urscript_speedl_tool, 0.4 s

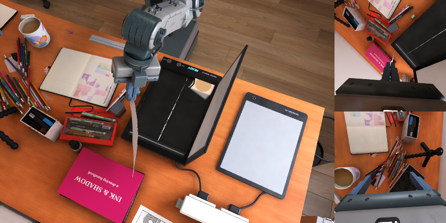R -643 674 552, 15 95 -27, -30 -22 -93, 110. L -123 617 311, -26 92 -29, 91 33 24, 1. Camera 1622, -4 92 39, 100 4 0

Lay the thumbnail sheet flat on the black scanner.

speedl(in_tool([0.000, 0.000, 0.000, 0.00, 0.00, 0.00]), a=5) # right
rq_move(0) # right
speedl(in_tool([0.077, 0.113, 0.026, 0.21, -0.02, -0.90]), a=5) # left
rq_move(255) # left
